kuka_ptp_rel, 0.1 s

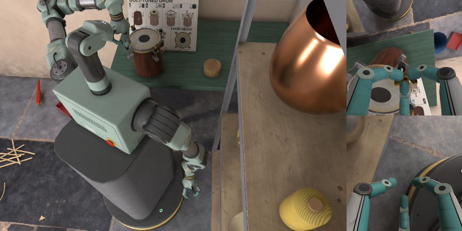R joints 17 20 -109 39 -134 47 117, 88 -314 333, -34 -25 -91, -28 95 -15, 36, tips 0 -26 146, 22 13 147, -22 13 147. L joints 105 57 -92 121 -117 117 159, 407 271 1011, 0 0 -100, -69 72 0, 10, tips 0 14 132, 9 -5 131, -12 -7 132. Torso joints 337. Base. Camera -249 -478 1839, 43 31 -85, 53 -85 -4

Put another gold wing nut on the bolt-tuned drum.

R: PTP_REL {A1 -0.02, A2 -0.02, A3 0.02, A4 -0.06, A5 0.03, A6 -0.03, A7 -0.04}
R: GRIP(35.8)
L: PTP_REL {A1 0.06, A2 -0.18, A3 -0.11, A4 -0.11, A5 0.02, A6 -0.03, A7 0.32}
L: GRIP(0.0)
